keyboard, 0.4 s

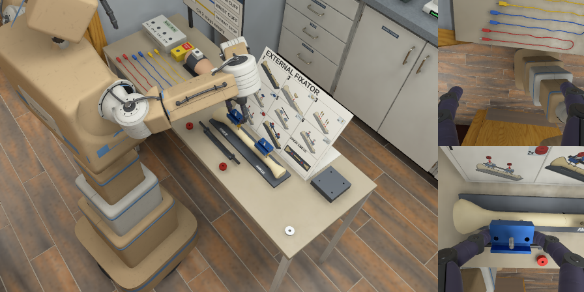R 61 1095 909, 0 100 -2, 61 -2 -79, 50, tips 0 -33 146, 0 33 147. L -434 889 1213, 0 100 0, 73 0 -69, 126, tips 0 75 146, 0 -74 147. Base. Camera 1215, 0 82 57, 100 0 0

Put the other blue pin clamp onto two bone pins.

R> f12 s1 x15
